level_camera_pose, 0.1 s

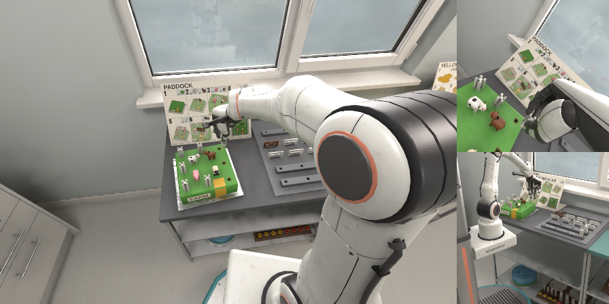R -22 585 584, 2 100 3, -37 -2 93, 14, tips 22 50 177, 34 86 178, 9 85 178, -14 60 80, -31 59 72. Base. Camera 744, 0 76 65, 100 0 0
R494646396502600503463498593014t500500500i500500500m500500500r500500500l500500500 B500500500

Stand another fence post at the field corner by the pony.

R490647397501600503463497593000t500510497i499496499m499495498l501500500
